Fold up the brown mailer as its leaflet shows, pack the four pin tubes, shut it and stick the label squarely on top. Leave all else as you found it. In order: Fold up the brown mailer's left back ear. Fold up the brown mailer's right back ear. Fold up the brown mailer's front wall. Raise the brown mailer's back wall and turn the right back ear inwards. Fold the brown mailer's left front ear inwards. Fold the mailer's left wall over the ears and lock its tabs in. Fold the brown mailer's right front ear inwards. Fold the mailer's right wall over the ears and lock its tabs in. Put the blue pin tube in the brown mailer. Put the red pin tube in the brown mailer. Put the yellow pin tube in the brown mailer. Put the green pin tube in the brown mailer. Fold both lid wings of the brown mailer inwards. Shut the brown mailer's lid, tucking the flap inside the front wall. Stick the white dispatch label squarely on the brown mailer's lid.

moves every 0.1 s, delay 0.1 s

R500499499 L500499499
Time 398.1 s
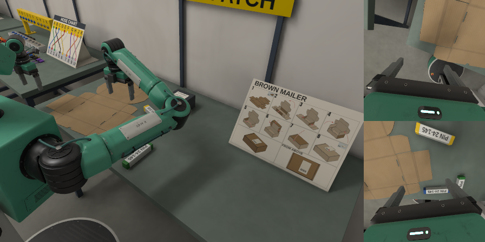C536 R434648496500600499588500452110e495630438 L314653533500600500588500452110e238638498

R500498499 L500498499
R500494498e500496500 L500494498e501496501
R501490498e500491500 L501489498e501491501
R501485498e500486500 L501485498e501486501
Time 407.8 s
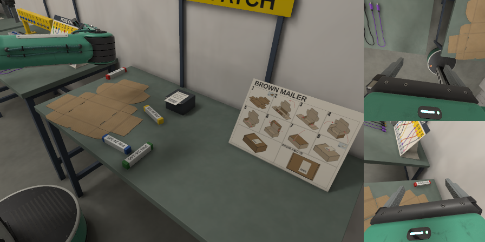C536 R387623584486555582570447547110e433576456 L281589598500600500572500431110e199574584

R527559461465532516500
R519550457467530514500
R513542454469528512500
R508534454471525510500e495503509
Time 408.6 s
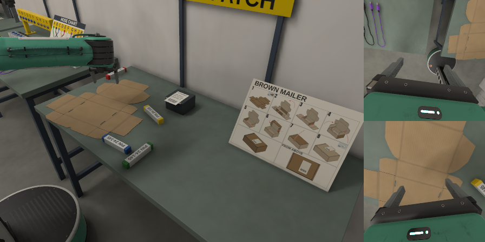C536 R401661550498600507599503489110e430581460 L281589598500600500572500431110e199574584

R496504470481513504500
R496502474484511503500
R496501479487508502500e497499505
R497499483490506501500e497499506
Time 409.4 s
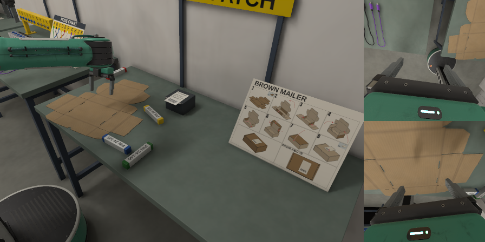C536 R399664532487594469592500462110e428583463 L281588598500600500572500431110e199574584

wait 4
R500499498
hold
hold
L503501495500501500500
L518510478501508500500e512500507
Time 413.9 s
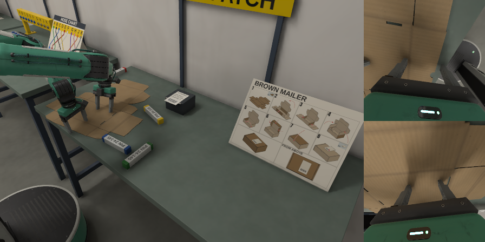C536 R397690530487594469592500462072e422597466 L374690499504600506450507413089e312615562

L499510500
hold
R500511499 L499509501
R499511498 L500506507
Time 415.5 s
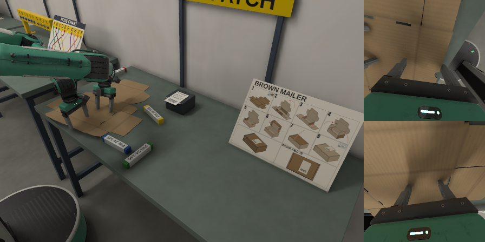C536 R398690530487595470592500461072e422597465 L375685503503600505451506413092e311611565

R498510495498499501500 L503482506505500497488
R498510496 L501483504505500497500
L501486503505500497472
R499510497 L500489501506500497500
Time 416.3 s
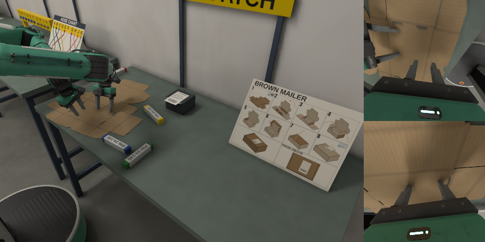C536 R398690530487594469592500461072e422597465 L379674510516595527454532417035e315604567

L508513531509500495500e497497505
L504510520503500498500e495500505
L497501507499500500500e496498505
L481480502493500504500
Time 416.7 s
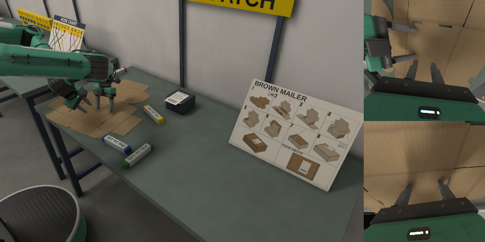C536 R398690530486594468592500461072e421597466 L382678523524587543457550424035e315602568

L465464504486498508508
L460468512485487505500
L462482519487475501515
L463491523488468499500e456506523
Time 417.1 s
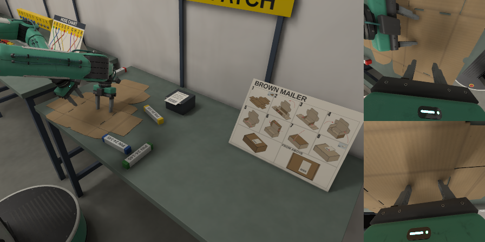C536 R398690530487594468592500461072e421598466 L370667525516594531461534415043e304598578

R499510498501499499500 L464495525489466498508
R500511498507499497500 L467497526490466498500
R500512498514499494500 L471499527490466498510
R500512497517499492500e514497477 L484503531490466498500
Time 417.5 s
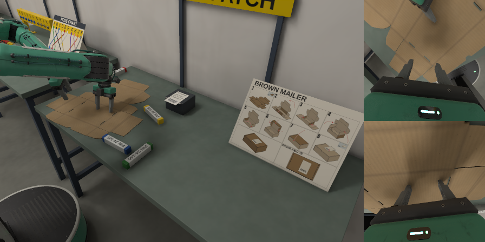C536 R397690530488595472592500461072e423597464 L354665535507598520508519402059e284601587

R500512497517499493500e512498479 L498507535490466498510
R500511498516499493500 L507510539490466498500
R500510498516500493500 L511511539490466497510
R500509497516500493500 L512512539490466497500e484506500
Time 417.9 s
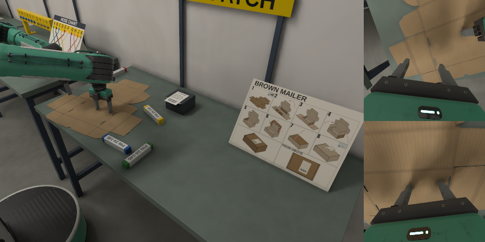C536 R397691530499600498592500462072e429594454 L351667550504600507557504418079e268604590

R500509497515500493500 L513515538490469498500
R500509497509499496500 L518525540494480498500
L520534540498491499500
L514534525
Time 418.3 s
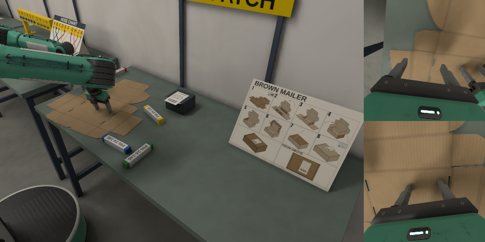C536 R397690530508598519592500462072e432595446 L357675567507600496586492450089e264608589

L505529507
L500520499
L500513499
L501510499
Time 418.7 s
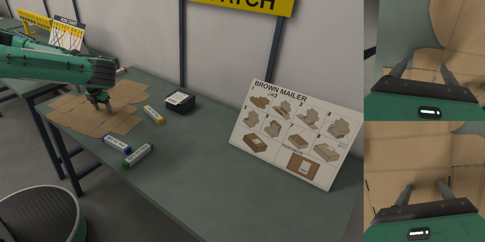C536 R397690530508598519592500462072e432595446 L360687574507600496587492452089e266613586

L501510499
Le503500499
L500507499
hold
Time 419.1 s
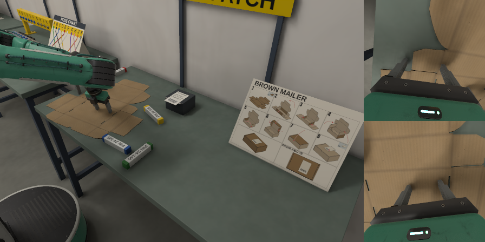C536 R397690530508598520592500462072e432595446 L360689574506600497587494451089e268613585

hold
R499510497 L506505496
R498510498 L512503492
R497510498 L515502490
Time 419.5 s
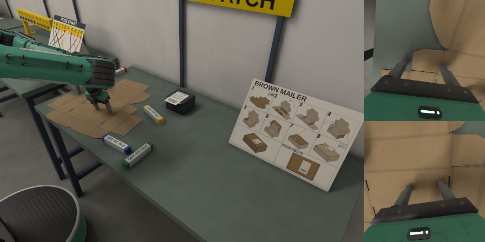C536 R397690530508598520592500462072e432595446 L360689574504600498587495452091e269613585

R496510499 L513501491
L509501493
hold
hold
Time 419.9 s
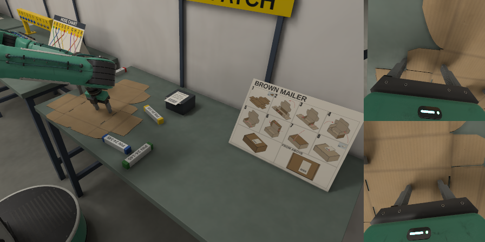C536 R397690530508598519592500462071e432595447 L363689573504600498587496452092e272613584

L507499494
R496510499 L507497494
R496510499500500500500 L507495494
R501500500 L499500500500500501500
hold
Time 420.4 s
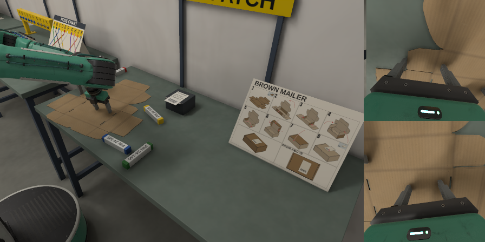C536 R397690530508598519593500462072e432595446 L364689572505600497587495451091e272613584

hold
R500500499
L499499499500500499500
hold
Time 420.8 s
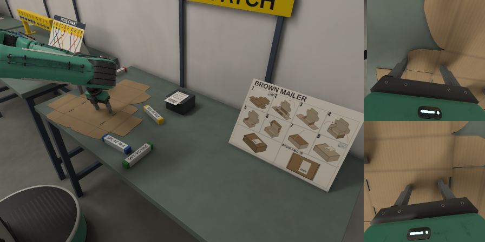C536 R398690530508598519592500462072e432595446 L364689573503600498587496451089e272613584

R500504499500501500500 L500500499499501498500
R500508499 L500500498499502496500
R499509500 L501501497
R498509500500501500500 L503503497
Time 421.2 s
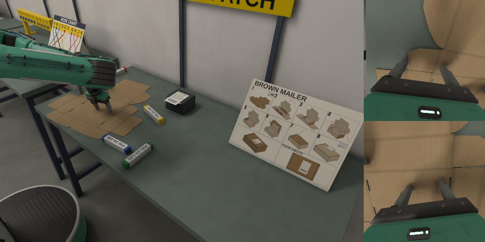C536 R398690530508598519592500462072e432595446 L364689572506600497586493450090e270613584

L505503496
R497509501 L508502494
L508501494498500498500
L507499495
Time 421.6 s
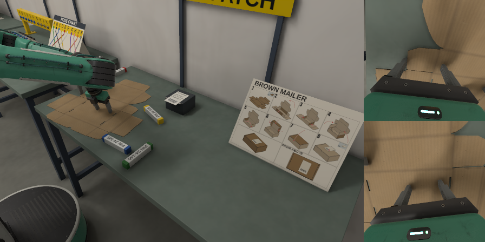C536 R398690530508598519592500461072e432595446 L364689572505600498587495450092e272614584

L507498495
hold
R497509501
hold
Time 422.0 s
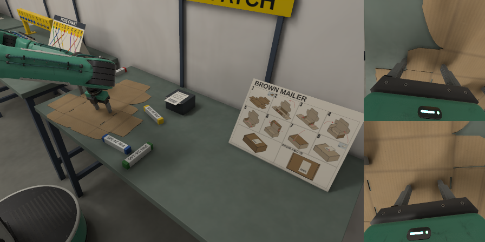C536 R397690530508598519592500461071e432595447 L365689572505600497586494450091e272614584

hold
L505496494
L505493494
L505491494
L506489494
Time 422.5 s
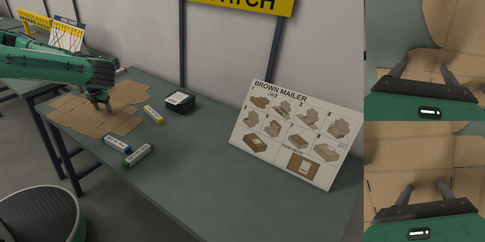C536 R397690530508598519592500461071e432595447 L365688572506600497586494450091e272613584

L507487493
L507484493498500497500
L509482492497500496500
R498509500 L509482492497500495487
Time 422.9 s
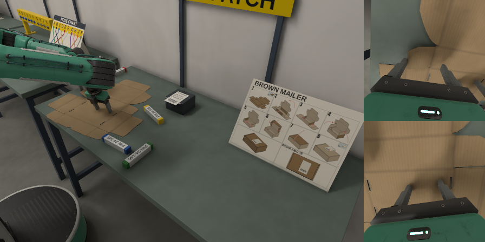C536 R397690530508598519592500461071e432595447 L366682571507600497586492450091e272612585

R499509500 L508484493496500495500
L506487495494500495475
R500509499 L503489498493500495500e492497503
L503491498491501493478
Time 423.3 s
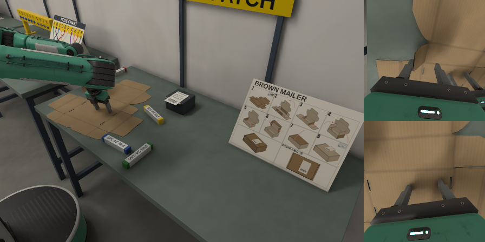C536 R397690530508598519592500461071e432595447 L368675569513599491585484450056e270610586

L515495491487501487500
L528502483484501481500
L534511479487501483500
L532519481492500489500
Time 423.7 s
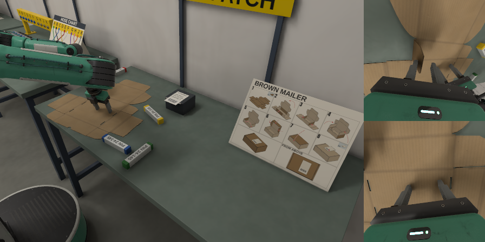C536 R397690530508598519592500461071e432595446 L377675565533590472578457454035e266614585

L524523485496500494500
L514522491
R500509499 L506514496
L501503499501500501506
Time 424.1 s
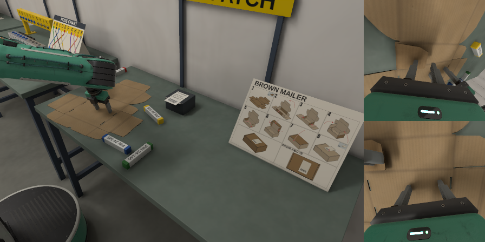C536 R397690530508598519592500461071e432595446 L386684559539586467574449456035e272622579

L492482501508499508500e506482511
L482463503517498514512
L476458498522501514500
L472466488522507510506
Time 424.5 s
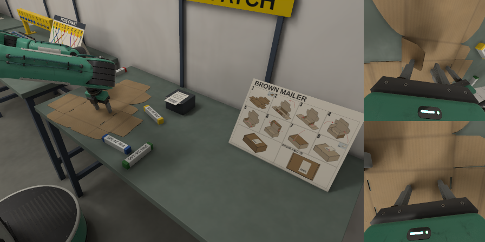C536 R397690530508598519592500461071e432595446 L381674560528594483581467451053e274615582

L470478480516517508500
R501509499499500500500 L469490475510527509506
R501510499494500502500 L468496473508531509500e506487505
R501510499487500505500 L469497472507532509506e507488504
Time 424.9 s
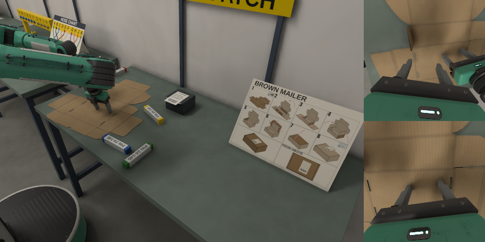C536 R397690530507598518592500461071e432595447 L368666550513599498564490424065e275607587

R501510499483500507500 L472497470507532509500e512490501
R501509499483500507500 L478499468506532508506e517492498
R501508498484501506500 L490502462505533505500
R501508498484501506500 L503505456503533502507
